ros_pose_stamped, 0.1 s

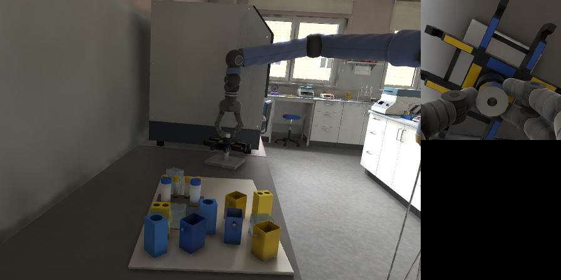R 751 -645 155, 0 0 -100, 100 -8 0, 24, tips 0 -25 176, 15 23 177, -15 21 177. Base. Camera 922 786 463, -6 -97 -24, -100 4 7
pose: {position: {x: 0.7514, y: -0.6449, z: 0.1546}, orientation: {x: 0.734, y: 0.680, z: 0.002, w: 0.001}}
gripper: {position: 0.0242}
thumb: {thumb_x: 0.0000, thumb_y: -0.0249, thumb_z: 0.1759}
index: {index_x: 0.0152, index_y: 0.0226, index_z: 0.1771}
middle: {middle_x: -0.0152, middle_y: 0.0210, middle_z: 0.1766}
base: {forward: 0.0000, left: 0.0000, turn_left: 0.000}

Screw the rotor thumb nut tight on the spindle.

pose: {position: {x: 0.7525, y: -0.6442, z: 0.1556}, orientation: {x: 0.782, y: 0.623, z: 0.002, w: 0.001}}
gripper: {position: 0.0097}
thumb: {thumb_x: 0.0000, thumb_y: -0.0088, thumb_z: 0.1699}
index: {index_x: 0.0152, index_y: 0.0127, index_z: 0.1740}
middle: {middle_x: -0.0152, middle_y: 0.0118, middle_z: 0.1736}
